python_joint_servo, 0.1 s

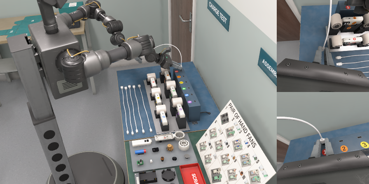R joints 88 -9 -119 59 -65 -46 1, 738 -61 135, 80 -28 -52, -33 -94 -1, 15. L joints 89 36 -106 117 -49 -39 -57, 568 147 135, 57 -26 -78, -55 -82 -13, 10. Torso joints 746. Base. Camera -126 -1417 1105, 32 75 -58, 90 -44 -8
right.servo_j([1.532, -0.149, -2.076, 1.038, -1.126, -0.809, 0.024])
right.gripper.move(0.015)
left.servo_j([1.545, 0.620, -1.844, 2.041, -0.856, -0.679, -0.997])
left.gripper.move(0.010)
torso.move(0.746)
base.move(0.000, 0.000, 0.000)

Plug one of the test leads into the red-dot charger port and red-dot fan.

right.servo_j([1.520, -0.151, -2.084, 1.028, -1.111, -0.813, 0.017])
right.gripper.move(0.000)
left.gripper.move(0.000)
base.move(0.000, 0.000, -0.001)
